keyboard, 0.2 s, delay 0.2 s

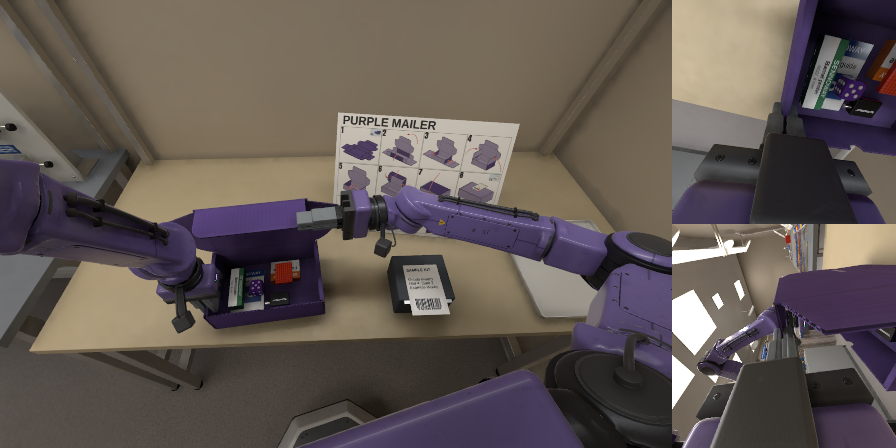R -61 423 337, -99 0 -13, -1 100 5, 2. L -266 582 239, 1 100 0, 99 -1 14, 9. Base. Head -16 52. Camera 644, 0 79 62, 100 0 0

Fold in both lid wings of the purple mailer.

R> z24 L> x8
